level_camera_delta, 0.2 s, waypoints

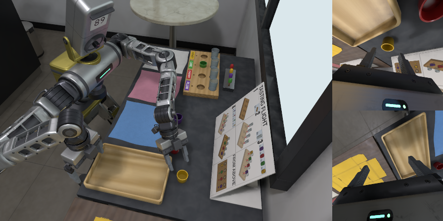R -242 683 394, 0 100 0, 43 0 90, 110. L 59 805 473, 28 85 -45, 84 0 54, 62. Base. Camera 1665, 1 73 68, 100 -1 0

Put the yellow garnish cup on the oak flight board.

R494500497500500500500 L502506497500500500500 B500500500
